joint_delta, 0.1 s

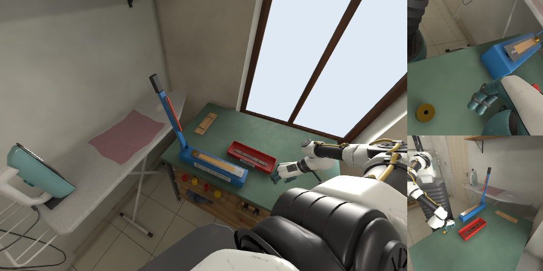R joints -44 77 69 146 -48 -120, 157 -582 59, 3 -8 -100, 58 82 -4, 39, tips 15 20 125, 24 73 126, 7 74 126, -10 40 66, -21 39 60. Torso joints 449. Base. Head -33 46. Camera 57 -51 793, 58 -37 -72, -54 -84 0

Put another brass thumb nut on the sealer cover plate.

R448494493550464442500t500500500i500500500m500500500r500500500l500500500 B500500500
